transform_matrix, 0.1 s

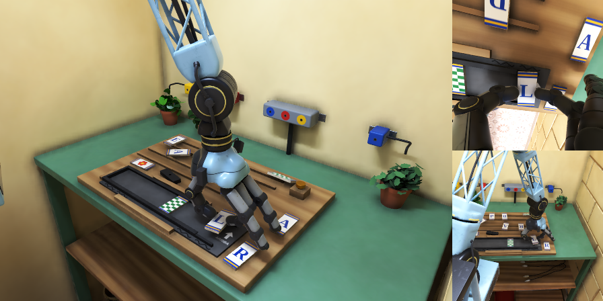R 541 -220 875, 3 -5 -100, 43 -90 6, 27, tips 0 -28 158, 30 112 167, 0 23 160, -30 112 167. Camera 231 -704 1330, 49 75 -45, 84 -55 1
matrix: 0.904 0.427 0.026 0.541 0.428 -0.903 -0.049 -0.220 0.003 0.056 -0.998 0.875; gripper: 0.027; thumb: 0.000 -0.028 0.158; index: 0.030 0.112 0.167; middle: 0.000 0.023 0.160; ring: -0.030 0.112 0.167

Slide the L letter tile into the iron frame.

matrix: 0.955 0.297 0.013 0.533 0.298 -0.953 -0.058 -0.227 -0.005 0.060 -0.998 0.875; gripper: 0.012; thumb: 0.000 -0.025 0.157; middle: 0.000 0.019 0.158
